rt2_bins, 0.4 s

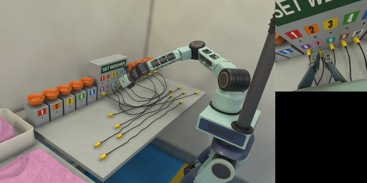R 696 47 886, 70 1 -71, 0 -100 -1, 13. Camera -142 1078 1518, 49 -76 -42, -81 -58 11

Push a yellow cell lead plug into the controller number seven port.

0 141 129 128 128 123 126 255
